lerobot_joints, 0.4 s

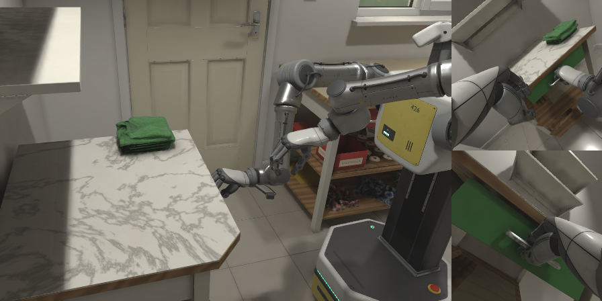R joints 105 13 -136 84 -164 74 -29, 800 -50 699, 77 -2 -64, 64 0 77, 0, tips 18 48 133, 29 51 135, 6 49 132, -11 49 129. L joints 129 61 -121 111 -109 36 -103, 630 122 888, 20 -6 -98, -95 24 -21, 33, tips 15 -26 134, 25 -75 135, 6 -76 135, -11 -76 131. Torso joints 477. Base. Camera 1121 942 1457, -31 -82 -49, -94 33 5
{"right_j1.pos": 105.3, "right_j2.pos": 13.2, "right_j3.pos": -136.1, "right_j4.pos": 84.3, "right_j5.pos": -164.2, "right_j6.pos": 74.2, "right_j7.pos": -29.4, "right_grip.pos": 0, "right_thumb_x.pos": 18.2, "right_thumb_y.pos": 47.9, "right_thumb_z.pos": 132.7, "right_index_x.pos": 28.6, "right_index_y.pos": 51.3, "right_index_z.pos": 134.7, "right_middle_x.pos": 6.2, "right_middle_y.pos": 49.2, "right_middle_z.pos": 132.2, "right_ring_x.pos": -11.4, "right_ring_y.pos": 49.4, "right_ring_z.pos": 129.0, "left_j1.pos": 129.4, "left_j2.pos": 60.7, "left_j3.pos": -121.4, "left_j4.pos": 110.8, "left_j5.pos": -109.4, "left_j6.pos": 36.2, "left_j7.pos": -102.5, "left_grip.pos": 32, "left_thumb_x.pos": 14.6, "left_thumb_y.pos": -26.0, "left_thumb_z.pos": 133.9, "left_index_x.pos": 25.1, "left_index_y.pos": -75.3, "left_index_z.pos": 135.0, "left_middle_x.pos": 6.4, "left_middle_y.pos": -75.7, "left_middle_z.pos": 135.2, "left_ring_x.pos": -11.4, "left_ring_y.pos": -76.2, "left_ring_z.pos": 131.2, "t1.pos": 477.5, "forward.pos": 0.0, "left.pos": 0.0, "turn_left.pos": 0.0}

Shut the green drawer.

{"right_j1.pos": 105.9, "right_j2.pos": 13.5, "right_j3.pos": -136.0, "right_j4.pos": 85.1, "right_j5.pos": -163.9, "right_j6.pos": 74.4, "right_j7.pos": -29.4, "right_grip.pos": 0, "right_thumb_x.pos": 18.2, "right_thumb_y.pos": 50.6, "right_thumb_z.pos": 131.9, "right_index_x.pos": 24.2, "right_index_y.pos": 53.1, "right_index_z.pos": 134.4, "right_middle_x.pos": 5.8, "right_middle_y.pos": 54.7, "right_middle_z.pos": 134.5, "right_ring_x.pos": -11.4, "right_ring_y.pos": 57.0, "right_ring_z.pos": 131.1, "left_j1.pos": 129.5, "left_j2.pos": 60.8, "left_j3.pos": -121.4, "left_j4.pos": 110.8, "left_j5.pos": -109.4, "left_j6.pos": 36.2, "left_j7.pos": -102.5, "left_grip.pos": 32, "left_thumb_x.pos": 14.0, "left_thumb_y.pos": -25.9, "left_thumb_z.pos": 133.8, "left_index_x.pos": 25.0, "left_index_y.pos": -75.4, "left_index_z.pos": 135.0, "left_middle_x.pos": 6.4, "left_middle_y.pos": -75.8, "left_middle_z.pos": 135.2, "left_ring_x.pos": -11.4, "left_ring_y.pos": -76.3, "left_ring_z.pos": 131.2, "t1.pos": 477.6, "forward.pos": -0.2, "left.pos": 0.0, "turn_left.pos": 0.0}
